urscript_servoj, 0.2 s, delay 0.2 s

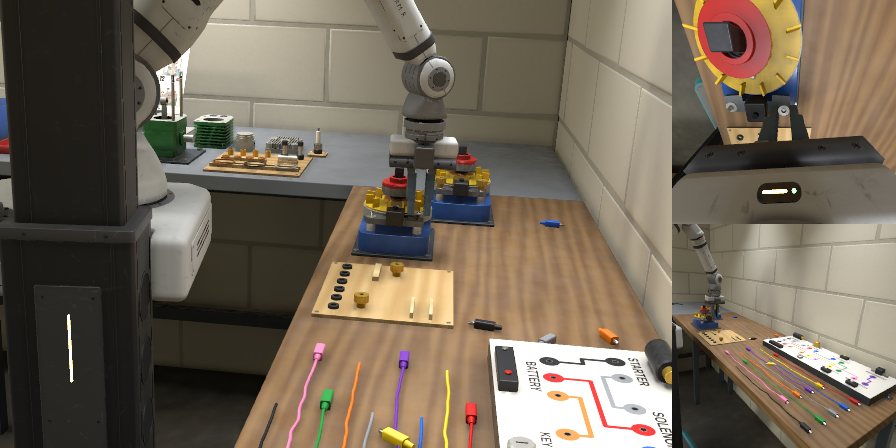R joints 68 36 110 0 34 -65, 248 -467 81, 0 0 -100, -5 -100 0, 16. Torso joints 548. Base. Camera -1195 -299 473, 96 -2 -28, -1 -100 4
servoj([1.1876, 0.6362, 1.9198, 0.0007, 0.5871, -1.1411])
rq_move(218)
set_torso([0.548])
set_base([0.000, 0.000, 0.0000])

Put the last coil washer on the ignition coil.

servoj([1.1875, 0.6532, 1.9218, 0.0008, 0.5678, -1.1410])
rq_move(255)
set_base([0.000, 0.000, -0.0001])
